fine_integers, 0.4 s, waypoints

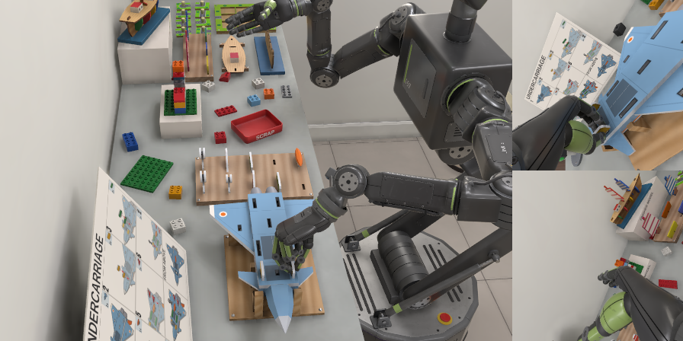R 507 -231 345, 73 68 2, 63 -66 -40, 96, tips 15 -12 123, 21 106 124, 4 106 125, -13 107 122, -28 104 102. L 513 429 119, 7 32 -94, -99 13 -3, 1, tips 15 -39 124, 24 -55 125, 6 -54 125, -10 -43 56, -22 -42 51. Base. Camera 743 1230 1081, -14 -75 -65, -99 17 2
50719,-23107,34450,-17478,-2989,-15136,9600,1493,-1202,12307,2112,10565,12424,394,10633,12532,-1255,10668,12163,-2815,10436,10223,51284,42915,11900,-18902,21374,2873,62,1479,-3880,12398,2434,-5456,12476,634,-5427,12495,-1037,-4313,5579,-2222,-4156,5062,0,0,0

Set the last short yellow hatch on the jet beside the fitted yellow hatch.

50713,-23104,34449,-17483,-2986,-15130,9600,1492,-1200,12307,2112,10562,12425,393,10631,12533,-1256,10666,12164,-2815,10434,10224,51275,42912,11853,-18900,21374,2873,336,1496,-3650,12399,2425,-5673,12475,642,-5633,12505,-1072,-4262,5553,-2186,-4154,5054,-3,-22,1
